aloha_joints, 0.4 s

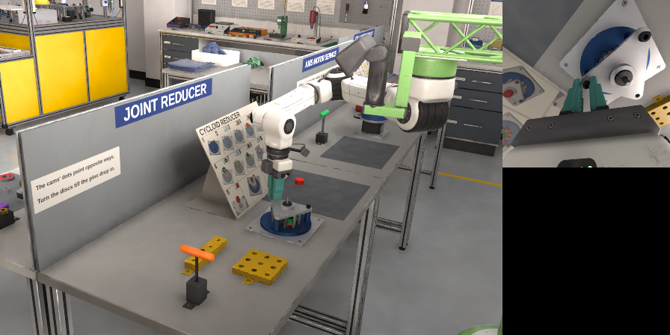R joints 51 90 -103 114 -96 79 -164, 709 37 930, 0 0 -100, -74 67 0, 17. Torso joints 431. Base. Camera 364 1418 1570, 27 -89 -36, -95 -31 4
[0.887, 1.567, -1.790, 1.997, -1.668, 1.372, -2.854, 0.18, 0.431, 0.000, 0.000, 0.000]

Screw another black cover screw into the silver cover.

[0.886, 1.569, -1.791, 1.996, -1.666, 1.369, -2.906, 0.00, 0.431, 0.000, 0.000, 0.000]
